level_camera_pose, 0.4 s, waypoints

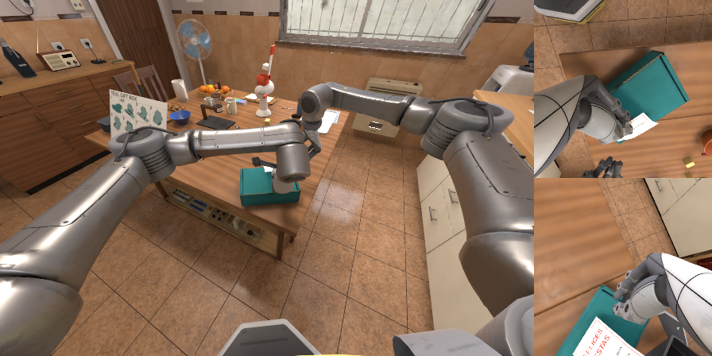R 114 439 567, -58 82 0, 81 58 9, 5, tips 17 40 134, 25 61 135, 7 62 135, -11 43 71. L 31 439 476, -8 32 94, -2 -95 32, 0, tips 17 -43 134, 26 -54 136, 6 -55 134, -11 -47 60. Base. Head -5 44. Camera 591, 0 70 71, 100 0 0
R529610392442582500581558509005t500500500i500500500m500500500r500500500 L508610369492532594498405532000t500500500i500500500m500500500r500500500 B500500500 E500500

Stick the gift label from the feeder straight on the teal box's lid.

R528610392442582500581558509005 L507610369t496480492i499504499m500506497
